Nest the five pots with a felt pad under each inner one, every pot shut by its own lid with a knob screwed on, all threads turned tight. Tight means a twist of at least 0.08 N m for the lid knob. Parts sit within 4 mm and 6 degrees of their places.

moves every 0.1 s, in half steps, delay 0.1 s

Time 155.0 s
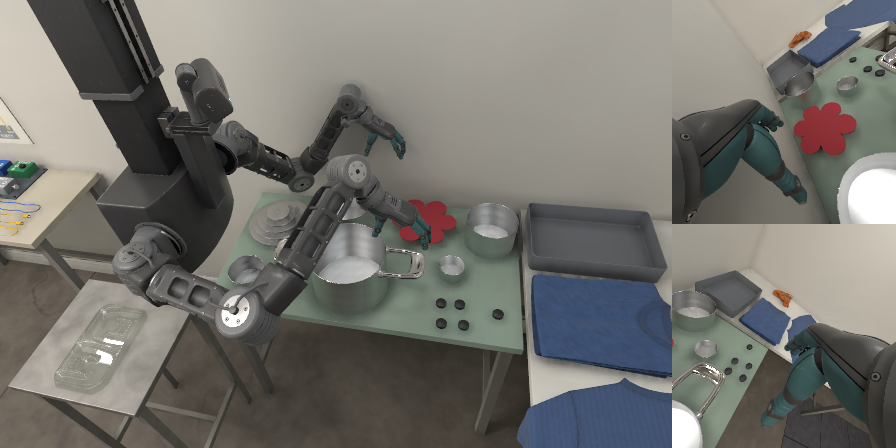C545 R519695425500600500597500477096t515488623i521606624m504606625r487607622e440680366 L520727549500600500403500523096t515512623i521394624m504394625r487393622e442750559

hold
Lm500502500
Li498500500m500519499r500511501
Li496500500m500544485r500542494
Li495500500m502556462r502564467
Lm502543456r503552448
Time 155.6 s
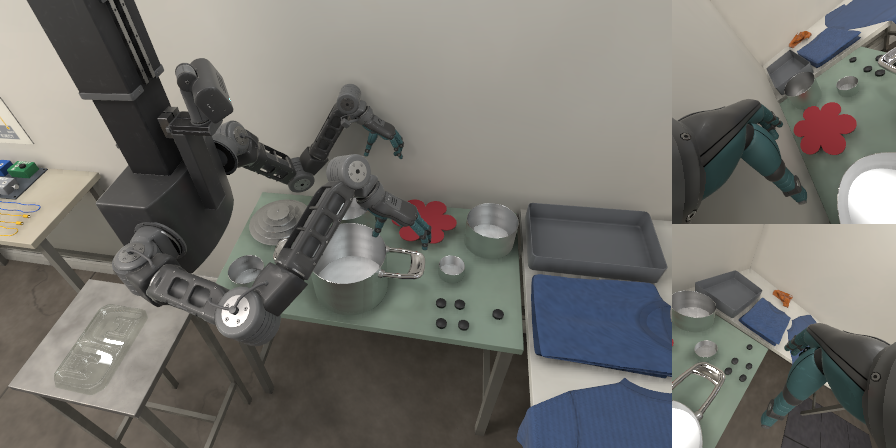C545 R519695425500600500597500477096t515488623i521606624m504606625r487607622e440680366 L520727549500600500403500523081t515512623i518394624m504437611r488435615e442750559

Li498500500m502519468r503525455
Lr501503475
Lm500501494r500500492
Lm500500495r500500496
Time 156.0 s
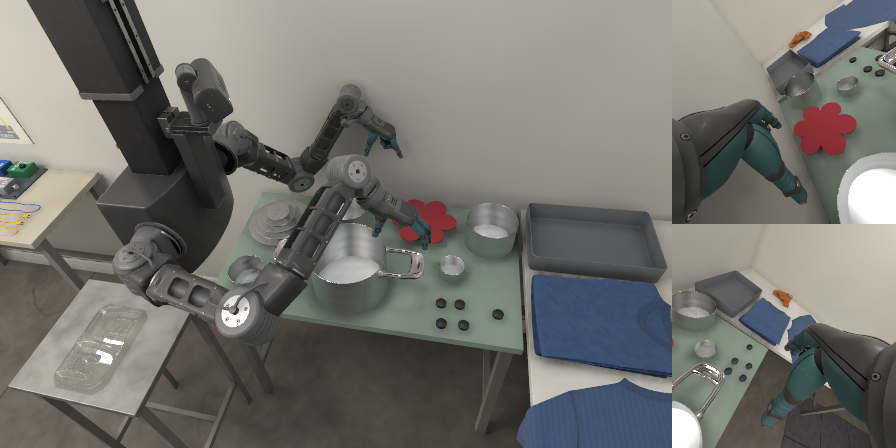C545 R519695425500600500597500477096t515488623i521606624m504606625r487607622e440680366 L520727549500600500403500523072t515512623i516395624m506456578r490459568e442750559

R500498500 L500498500
R500490500e500490500 L500490500e500490500
R500478500e500478500 L500478500e500478500
R500466500e500466500 L500466500e498466499
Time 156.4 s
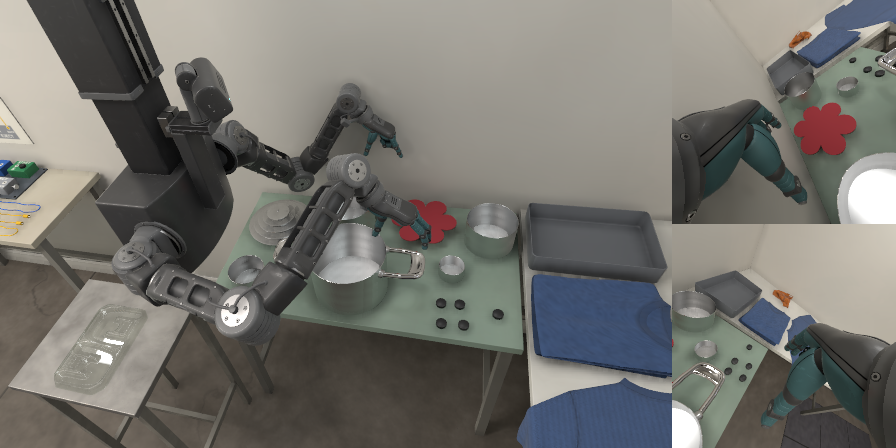C545 R519693425500600500597500477096t515488623i521606624m504606625r487607622e440678366 L520725549500600500403500523072t515512623i516395624m506456574r490460567e443748559

R500458500e500458500 L500458500e500458500
R500448500e500452500 L500450500e504452501
R500444500e501448503 L500444500e508448502
R500448500e501452503 L500448500e506452502
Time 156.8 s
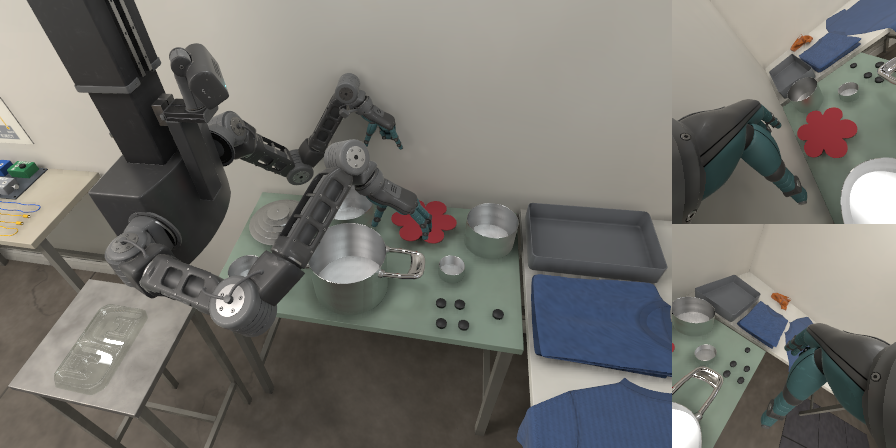C545 R519683425500600500597500477096t515488623i521606624m504606625r487607622e440669366 L520715549500600500403500523072t515512623i516395624m506456574r490460566e443739559

R500454500e500456500 L500454500e503456499
R500460500e500458500 L500460500e498458499
R500458500e500456500 L500458500e498456499
R500456500e500456500 L500456500e500454500
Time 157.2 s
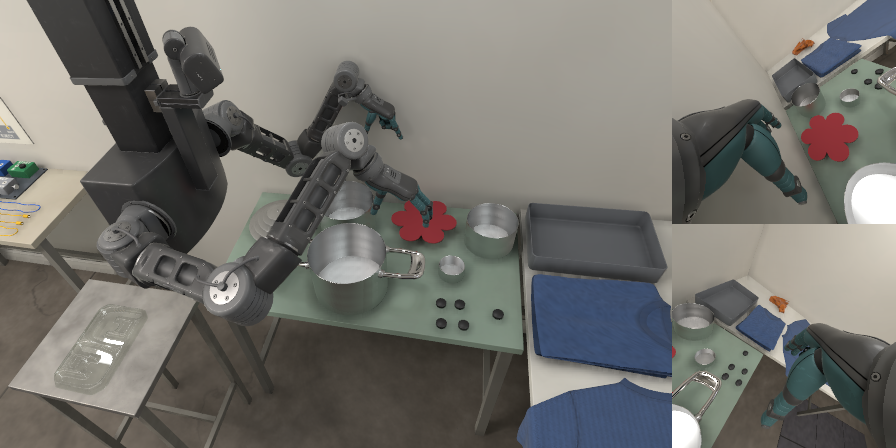C545 R519674425500600500597500477096t515488623i521606624m504606625r487607622e440660366 L520706549500600500403500523072t515512623i516395624m506456574r490460566e443730559

R500454500e500454500 L500454500e502454501
R500456500e500456500 L500456500e500456500
R500458500e500456500 L500458500e498458499
R500458500e500456500 L500458500e498456499
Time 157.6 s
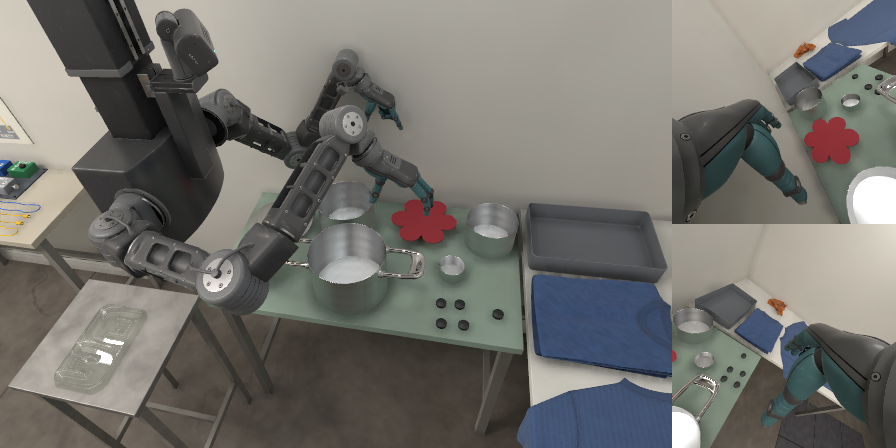C545 R519665425500600500597500477096t515488623i521606624m504606625r487607622e440651366 L520697549500600500403500523072t515512623i516395624m506456574r490460566e443721559

R500456500e500454500 L500454500e500454500
R500454500e500454500 L500454500e500454500
R500456500e500456500 L500456500e500456500
R500456500e500458500 L500458500e500458500
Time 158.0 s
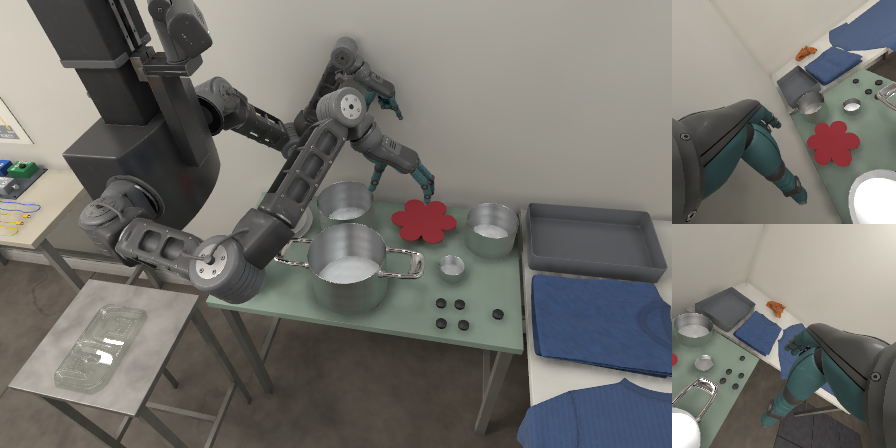C545 R519656425500600500597500477096t515488623i521606624m504606625r487607622e440642366 L520688549500600500403500523072t515512623i516395624m506456574r490460566e443712559

R500456500e500458500 L500456500e500456500
R500454500e500454500 L500454500e500454500
R500456500e500454500 L500454500e500454500
R500456500e500456500 L500456500e500456500
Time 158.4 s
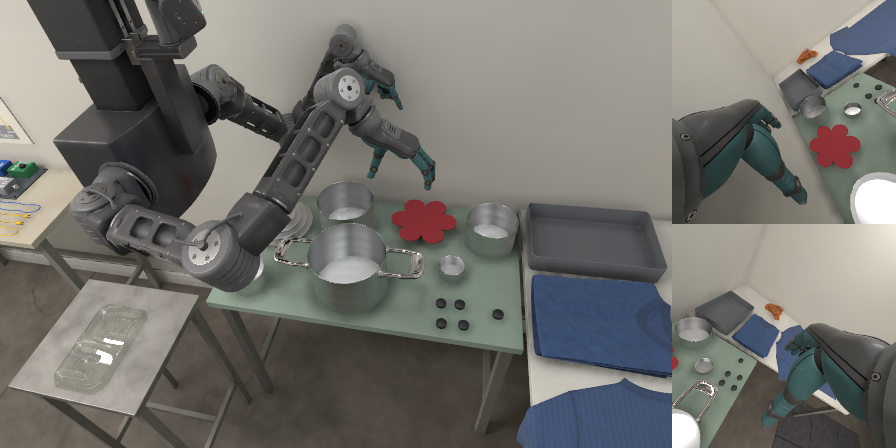C545 R519647425500600500597500477096t515488623i521606624m504606625r487607622e440633366 L520679549500600500403500523072t515512623i516395624m506456574r490460566e444703559

R500460500e500458500 L500460500e498458499
R500468500e499462497 L500468500e492462498
R500480500e499474497 L500480500e492474498
hold
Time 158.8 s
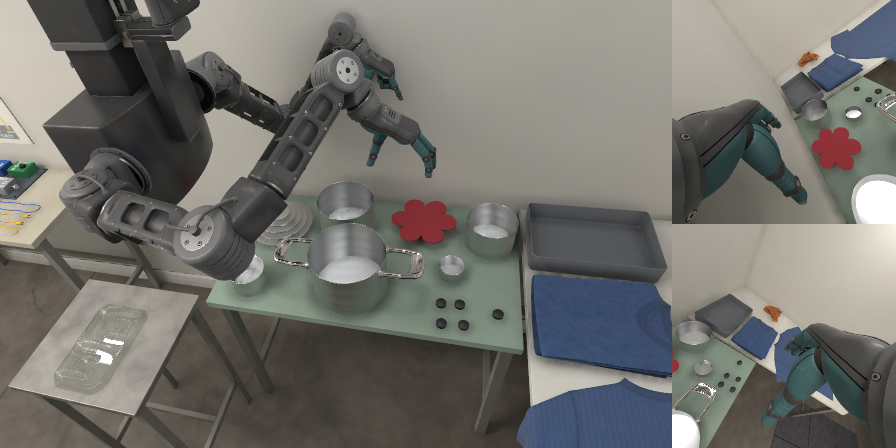C545 R519641425500600500597500476096t515488623i521606624m504606625r487607622e440626366 L520672549500600500403500523072t515512623i516395624m506456574r490460566e442695559

hold
hold
hold
hold
hold
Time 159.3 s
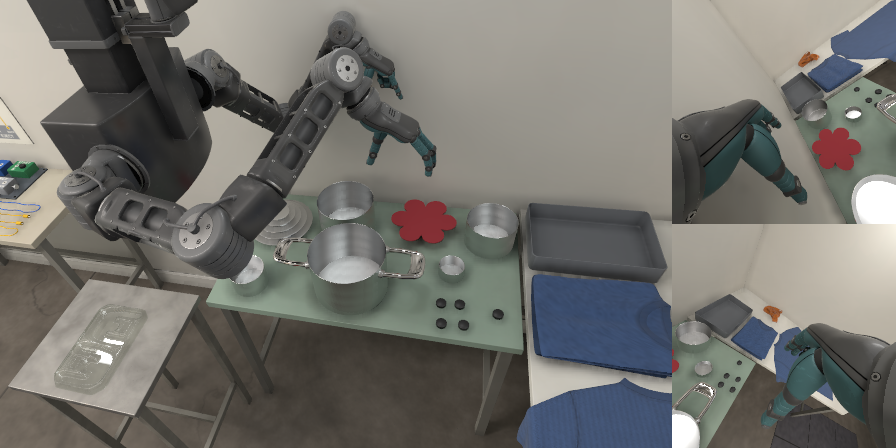C545 R519641425500600500597500477096t515488623i521606624m504606625r487607622e440626366 L520672549500600500403500523072t515512623i516395624m506456574r490460566e442695559

B500500495
B500500482
B500500463
B500500447
B500500437
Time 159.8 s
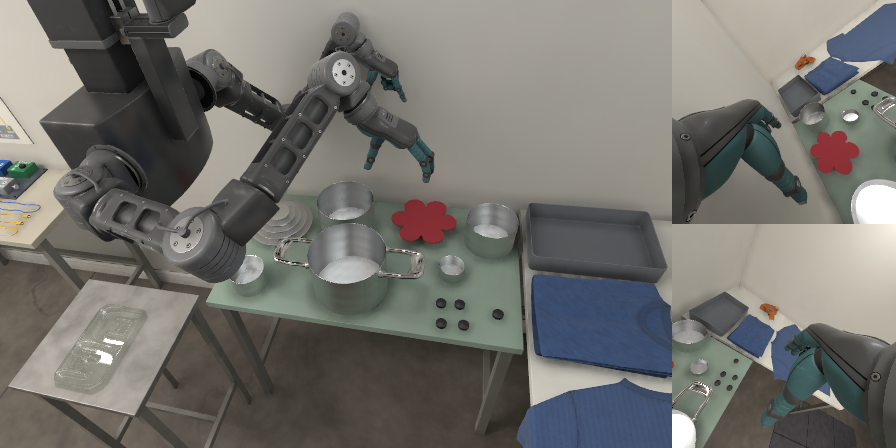C545 R516641416500600500595500470096t515488623i521606624m504606625r487607622e430626361 L524672539500600500405500530072t515512623i516395624m506456574r490460566e450695553

B500500435
B500500442
B500500456
B500500475
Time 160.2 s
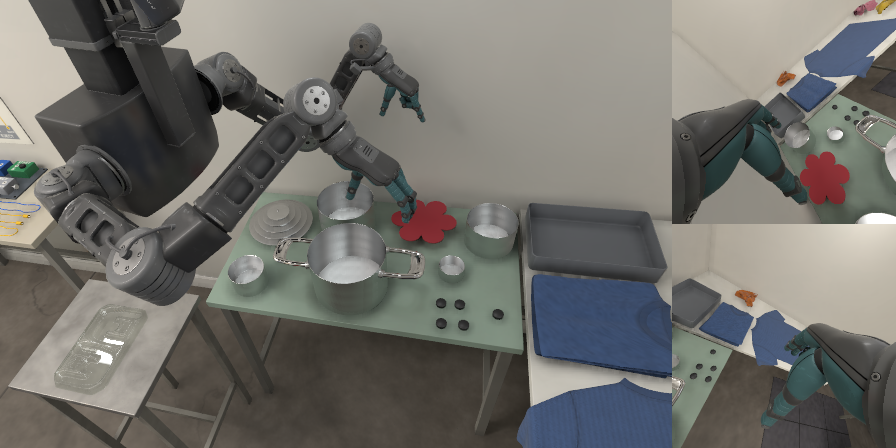C545 R505640393500600500589500454096t515488623i521606624m504606625r487607622e412626354 L534672513500600500411500545072t515512623i516395624m506456574r490460566e462695540

hold
hold
L500504500t500499500i500501500 B500500500
L500532500500502500500t500488501i499511501e478508529
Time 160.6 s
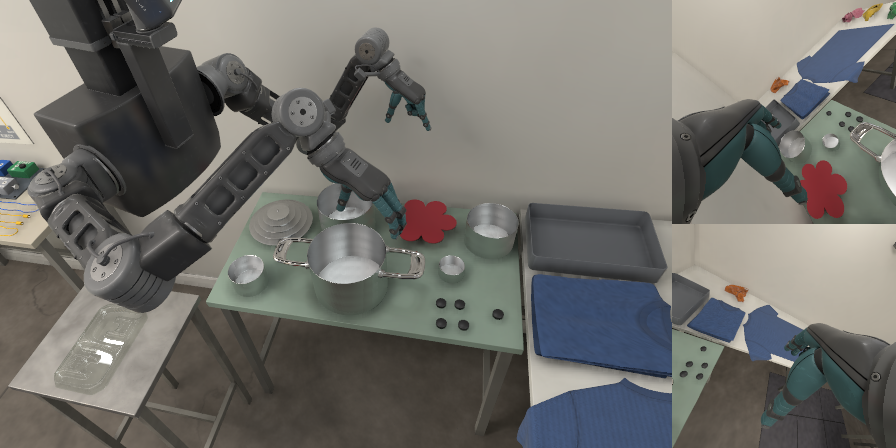C545 R503640390500600500588500452096t515488623i521606624m504606625r487607622e410626353 L535672509500600500412500548072t515512623i516395624m506456574r490460566e463695538

L501564498500506500500e456512557
L500602500500508500500t500492501i500508501e436520563
L500624500500510500500t500497501i500504501
L501638498500510500500t500499500i500502500
